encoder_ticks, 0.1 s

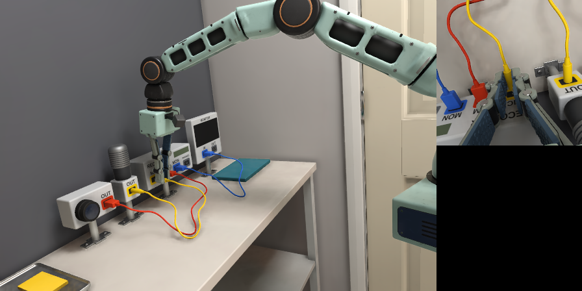R joints -29 51 5 56 -6 64 12, 622 354 100, 15 6 -99, -38 93 0, 10. Torso joints 330. Camera -178 712 360, 80 -55 -23, -59 -80 -13
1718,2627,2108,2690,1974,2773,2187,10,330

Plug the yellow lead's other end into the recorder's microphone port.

1718,2645,2108,2654,1974,2787,2184,0,330
